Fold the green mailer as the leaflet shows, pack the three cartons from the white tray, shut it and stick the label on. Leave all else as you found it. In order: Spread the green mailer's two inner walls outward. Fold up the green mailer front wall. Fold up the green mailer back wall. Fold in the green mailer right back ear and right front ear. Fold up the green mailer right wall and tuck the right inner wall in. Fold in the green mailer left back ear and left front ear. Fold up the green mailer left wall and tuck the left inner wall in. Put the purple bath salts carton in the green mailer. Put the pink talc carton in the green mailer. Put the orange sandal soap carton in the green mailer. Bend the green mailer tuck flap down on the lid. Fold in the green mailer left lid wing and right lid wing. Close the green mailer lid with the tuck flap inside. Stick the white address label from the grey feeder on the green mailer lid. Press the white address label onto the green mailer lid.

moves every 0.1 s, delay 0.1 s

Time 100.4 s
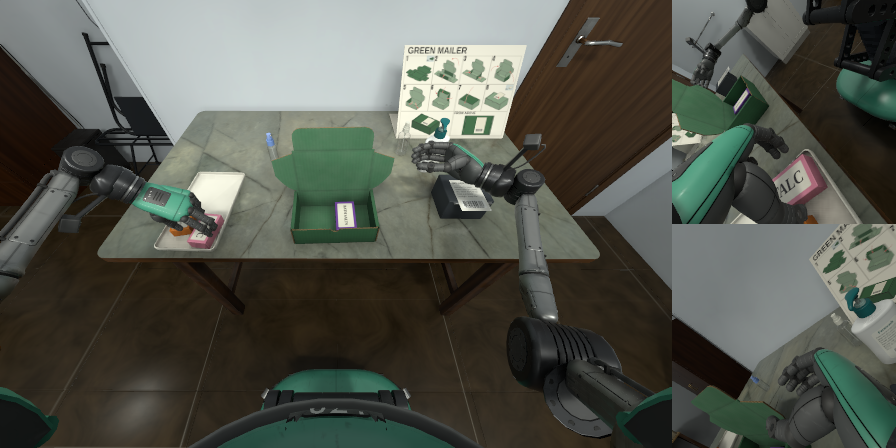C553 R551590364400509500500500600040t515519624i521575625m504575626r487575622l473577609e576597259 L409619331502599517401500511067t515495624i524412625m507412626r490460566l479461560e388577247 E500545

L502517500500501500500i500505500m500505500
L501515500t499496500i500505500m500505500
L500511500t499496500i500505500m500505500
L500506499t500496500i500505500m500506500
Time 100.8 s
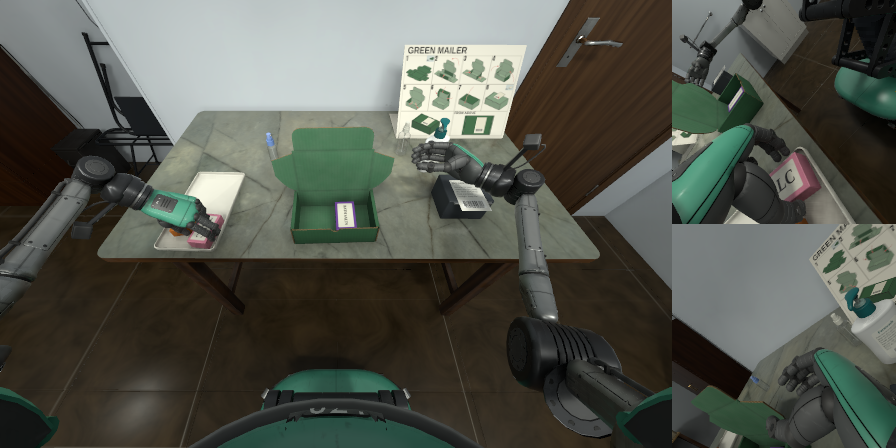C553 R551590364400509500500500600040t515519624i521575625m504575626r487575622l473577609e576597259 L410625331502599517401500512056t515489624i524418625m507418626r490460566l479461560e389579247 E500545

L500502499t500496500i500505500m500506500
Lt500496500i500505500m500506500
L500500500t500501500i500505500m500500499
Lt500495500i500501500m500502499l500500499
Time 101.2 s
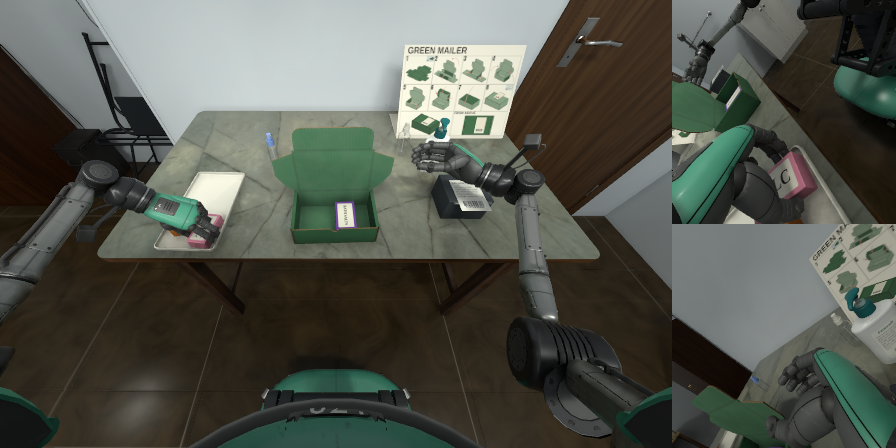C553 R551590364400509500500500600040t515519624i521575625m504575626r487575622l473577609e576597259 L410626331502598517401500512048t515487625i524424625m507424626r490460566l479461560e390579247 E500545

Lt501490499i500502500m500504499r500499498l500500498
Lt501485498i499504499m500507498r500500497l501500497
Lr500500497
Lt501486498i499507499m499508498r500500497l501500497
